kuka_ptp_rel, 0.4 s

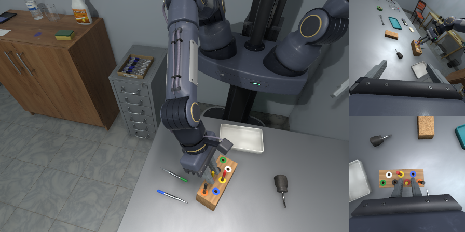R joints -15 68 -3 55 10 54 102, 627 40 94, 3 44 -90, 100 -8 0, 22. L joints 45 2 -11 134 68 55 59, 352 321 220, 73 -45 -51, -30 -88 36, 110. Torso joints 519. Camera 888 75 632, -57 -32 -75, -45 89 -3

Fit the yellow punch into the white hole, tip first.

R: PTP_REL {A1 0.48, A2 1.28, A3 0.08, A4 -0.24, A5 0.11, A6 -0.99, A7 -0.61}
